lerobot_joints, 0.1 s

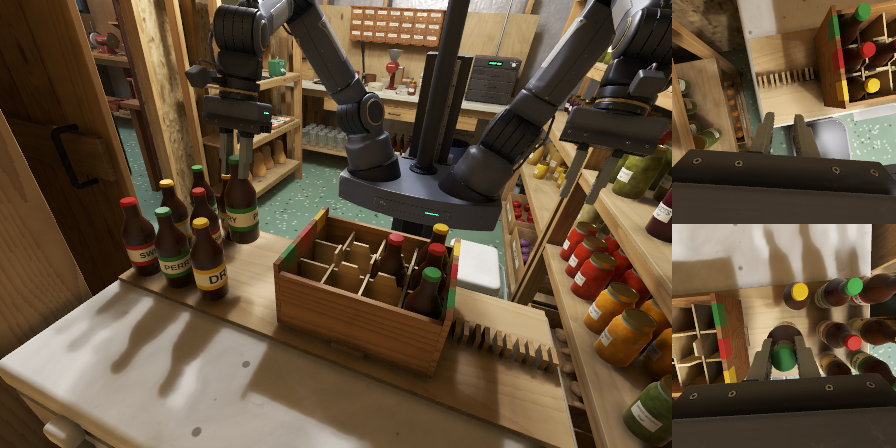R joints 26 23 32 88 -37 62 15, 533 -293 265, 25 0 -97, -1 -100 0, 26. L joints -13 -2 -13 110 -17 53 -12, 421 268 296, 33 -9 -94, -27 -96 0, 23. Torso joints 581. Base. Camera 979 63 500, -80 -28 -53, -36 93 5
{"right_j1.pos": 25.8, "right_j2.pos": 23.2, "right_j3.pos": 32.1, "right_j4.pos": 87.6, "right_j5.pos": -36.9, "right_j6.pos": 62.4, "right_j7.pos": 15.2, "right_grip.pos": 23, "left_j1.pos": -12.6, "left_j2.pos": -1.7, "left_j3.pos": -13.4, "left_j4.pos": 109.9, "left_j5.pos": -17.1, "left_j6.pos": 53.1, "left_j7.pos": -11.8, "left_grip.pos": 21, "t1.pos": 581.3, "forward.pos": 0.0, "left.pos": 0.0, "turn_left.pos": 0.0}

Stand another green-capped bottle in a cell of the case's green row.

{"right_j1.pos": 18.2, "right_j2.pos": 25.5, "right_j3.pos": 32.5, "right_j4.pos": 80.7, "right_j5.pos": -38.1, "right_j6.pos": 69.1, "right_j7.pos": 19.5, "right_grip.pos": 0, "left_j1.pos": -12.5, "left_j2.pos": -1.7, "left_j3.pos": -13.4, "left_j4.pos": 109.9, "left_j5.pos": -17.1, "left_j6.pos": 53.0, "left_j7.pos": -11.9, "left_grip.pos": 21, "t1.pos": 581.4, "forward.pos": 0.0, "left.pos": 0.1, "turn_left.pos": 0.0}
